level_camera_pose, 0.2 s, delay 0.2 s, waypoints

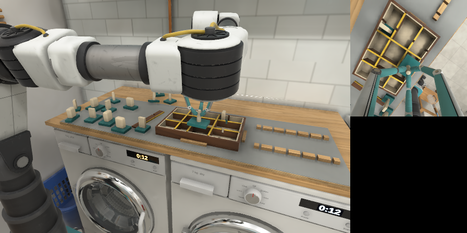R 84 309 687, -2 100 -2, -33 -3 -94, 11, tips 0 -13 199, 10 6 199, -10 6 199. Base. Camera 427, -1 43 90, 100 2 0
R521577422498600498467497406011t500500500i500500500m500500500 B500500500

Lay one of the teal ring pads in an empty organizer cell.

R522580421499600497467497406000t500506498i490494496m507496497
